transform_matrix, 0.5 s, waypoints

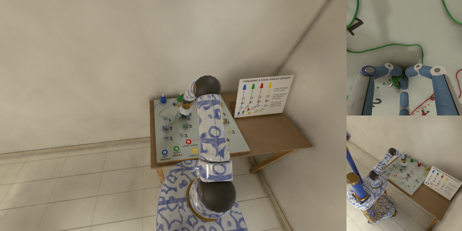R 624 -13 786, 21 0 -98, 50 -86 10, 10, tips 0 -14 133, 10 5 131, -12 7 133. Base. Head -6 51. Camera 15 142 1569, 62 -7 -78, -11 -99 0
matrix: 0.840 0.499 0.213 0.624 0.510 -0.860 0.005 -0.013 0.186 0.105 -0.977 0.786; gripper: 0.010; thumb: 0.000 -0.014 0.133; index: 0.010 0.005 0.131; middle: -0.012 0.007 0.133
base: 0.000 0.000 0.000
head: -0.113 0.897

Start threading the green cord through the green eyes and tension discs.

matrix: 0.857 0.510 0.078 0.623 0.511 -0.860 0.005 -0.013 0.069 0.036 -0.997 0.783; gripper: 0.009; thumb: 0.000 -0.013 0.133; middle: -0.012 0.007 0.132
head: -0.111 0.897
